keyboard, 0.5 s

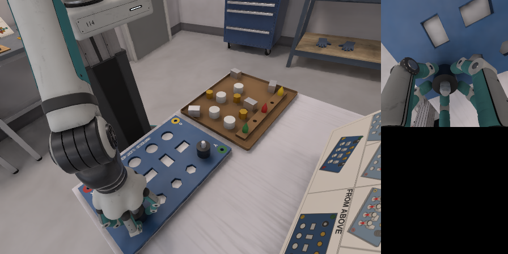R -171 457 180, 0 100 0, 84 0 -55, 44, tips 0 -30 146, 29 -10 146, 18 24 146, -18 25 146, -28 -10 146. Camera 513, -6 71 70, 100 8 0

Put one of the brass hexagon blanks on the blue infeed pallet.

> d3 r39 w3 thumb 0 -1 0
